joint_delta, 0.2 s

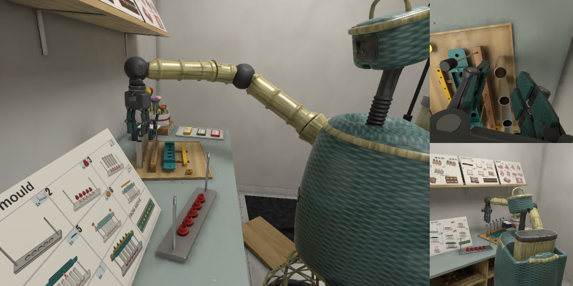R joints 118 19 72 76 118 89 -44, 841 -1 180, 0 1 -100, 100 10 0, 46. Torso joints 407. Base. Camera 282 745 474, 28 -89 -35, -94 -33 8

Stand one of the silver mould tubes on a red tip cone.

R487505493518490480509500 B500500500
